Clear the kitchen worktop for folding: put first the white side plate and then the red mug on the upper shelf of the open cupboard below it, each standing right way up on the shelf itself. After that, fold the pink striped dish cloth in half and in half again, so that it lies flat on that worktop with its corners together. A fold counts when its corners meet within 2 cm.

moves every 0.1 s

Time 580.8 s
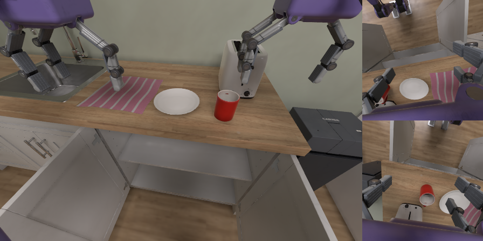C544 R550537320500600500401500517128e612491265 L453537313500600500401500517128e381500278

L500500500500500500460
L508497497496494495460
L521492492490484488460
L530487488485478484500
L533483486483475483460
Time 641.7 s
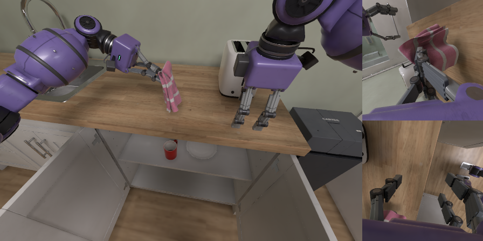C544 R545564328503598517483518403095e615523278 L484557367586550486451587508000e395553304

hold
hold
hold
L498500500
L492502501
L485506503
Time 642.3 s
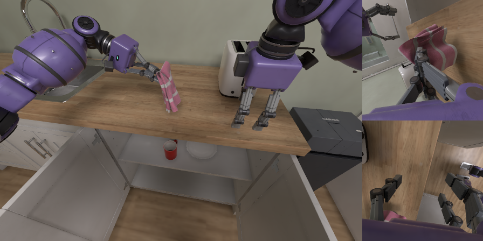C544 R545564328503598517483518403095e615523278 L482557367586550486451587508000e394553303

L478513504e492500493
L474519504
L472524504500500502500
L472527504501500504500
L472529504501500505500
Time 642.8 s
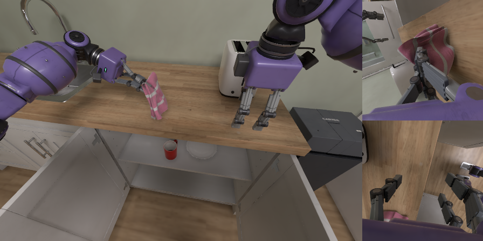C544 R545564328503598517483518403095e615523278 L466570369584553487448585508000e390554299

L473530504501500505500
L475531504501500506500
L476529504501500507500
L478526503501500507500
L479522503501500507500
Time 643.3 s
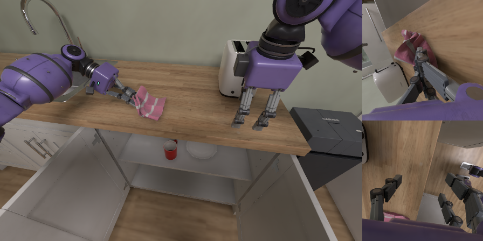C544 R545564328503598517483518403095e615523278 L453586371577562488438578510000e388556297

L483516503501500506500
L488510502501500505520
L491501502e498493499
L492494502
L494494501
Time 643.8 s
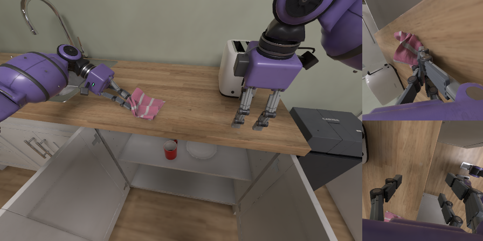C544 R545564328503598517483518403095e615523278 L447588373574567489434575511005e387554297

hold
hold
hold
hold
hold
L492500501
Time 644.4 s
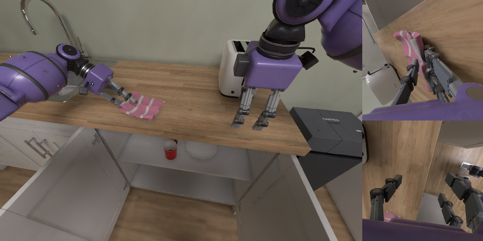C544 R545564328503598517483518403095e615523278 L446588372574567489434575511020e387554297

L484498503500500500505
L477495504
L474490504500500500540
L473480504500500500540
L472470504500500501540
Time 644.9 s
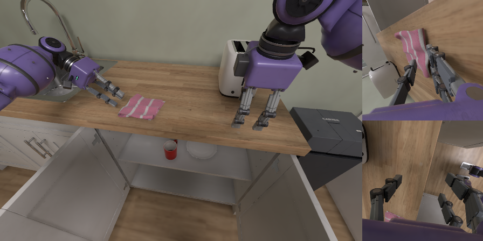C544 R545564328503598517483518403095e615523278 L434582374574566489434575510030e388551297

L473462504500500501540
L476457504
L483460503
L489469502
L495483501
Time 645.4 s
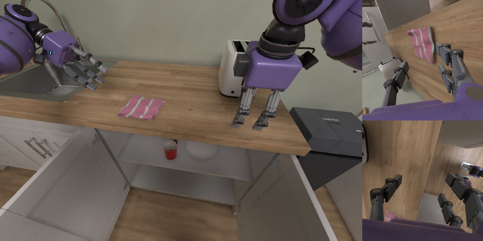C544 R545564328503598517483518403095e615523278 L422561376574567489434574510070e391540302

hold
hold
hold
hold
L506500502500496502500
L512499504500491504500e487499489
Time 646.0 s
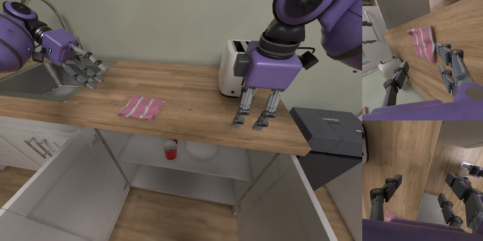C544 R545564328503598517483518403095e615523278 L423561377573568490433573509070e391540302

L516499505500488505500e484497484
L519499506500486506500
L522500506500484507500
L522500507500484508500
L522500507499484507500
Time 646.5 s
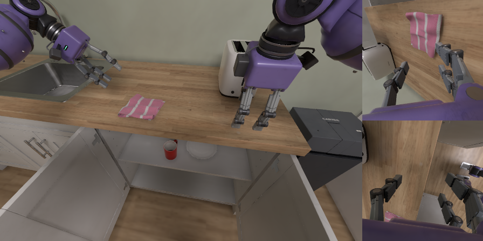C544 R545564328503598517483518403095e615523278 L434561380563577509424564489070e384537295

L523501507499484507500
L523502506498484507500
L523503506498484507500
L523503507497484507500
L523504507497484507500
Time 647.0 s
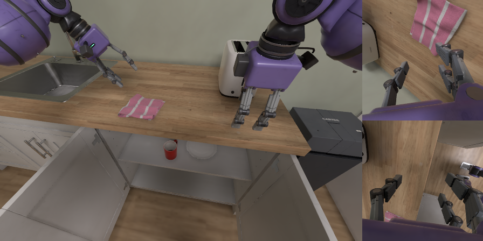C544 R545564328503598517483518403095e615523278 L447562384547586522423552462070e386535297

L523505506496484506500
L523506506496484506500
L523506506496484506500
L523507506495485506500
L523509506494485506500e525497520
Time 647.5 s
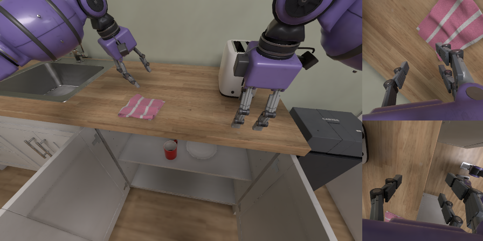C544 R545564328503598517483518403095e615523278 L460565387528592526433538436070e396535306

L523510506494484505500
L523510506495484505500
L523511505495484505500
L522514505494484504500
L523517506493485503500
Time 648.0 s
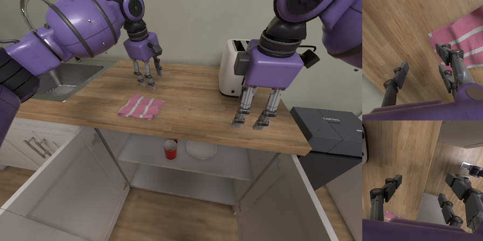C544 R545563327503598517483518403095e615523278 L472571390512597521454524415070e412534316

L522520506493485503500
L521522505493484503500
L518524504494486502500
L514524503496489502500
L510520502497492501500
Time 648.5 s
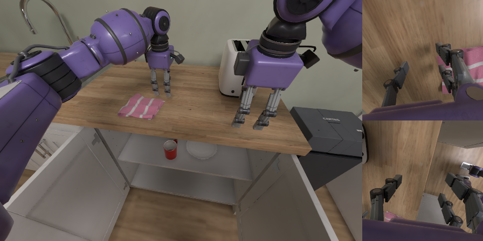C544 R545563327503598517483518403095e615523278 L483584393502599510478511403070e429539323

L507517502497494499500
L503513501
L501509500
L501504500
L503503499
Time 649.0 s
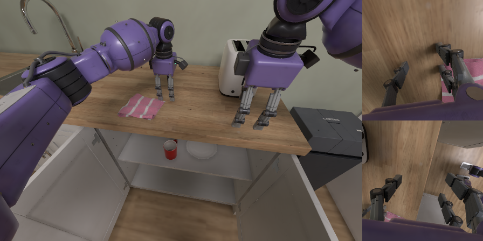C544 R545563327503598517483518403095e615523278 L485589393503600508483508402070e432542324

L505503499
L505502499
L504502497
L502502495
L500502493e492498498
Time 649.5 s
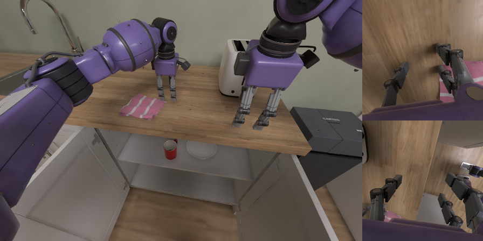C544 R545563327503598517483518403095e615523278 L487589392502600508483508402069e432542324

L499502493
L499501496
L500501498
hold
hold
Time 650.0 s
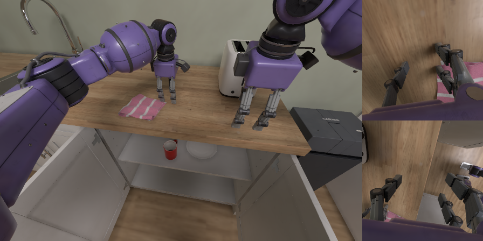C544 R545564328503598517483518403095e615523278 L487590390502600508483508402069e430542323

L500496500
L500490500
L500482501
L500479502
L500486502
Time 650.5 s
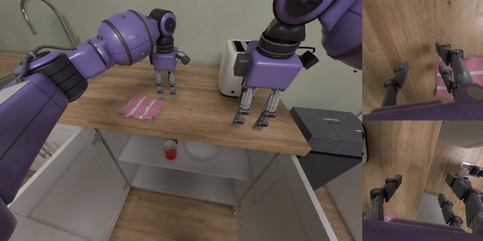C544 R545563328503598517483518403095e615523278 L487583390503600508483508402070e431539323

hold
L500500500
hold
L499500498500500500484
L497501488498500501500
L495502476496501502500
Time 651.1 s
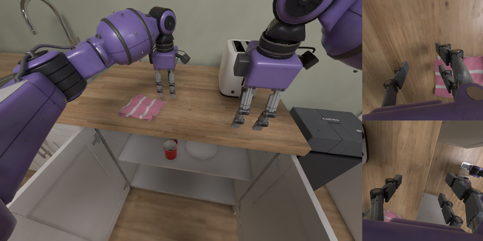C544 R545563328503598517483518403095e615523278 L486582388502600506483507402070e429539323

L492501468496502502500
L490502464496503501500
L490505466496503500500
L492509471497502500500e480504492
L495512481497501500500e485503493
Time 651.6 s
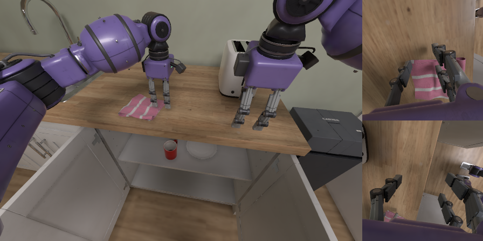C544 R545564328503598517483518403095e615523278 L482585371500600501479501402054e417541319

L498514489
L499513496
L500510499
L500507500
L500506500500500499505
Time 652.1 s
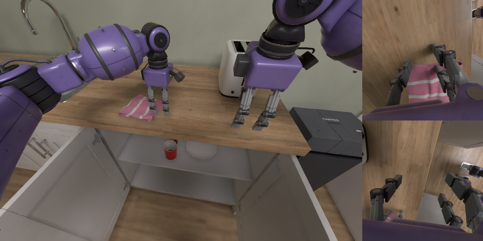C544 R545564328503598517483518403095e615523278 L481590368500600499478499402054e415543318

hold
hold
hold
L500506501500500500500
hold
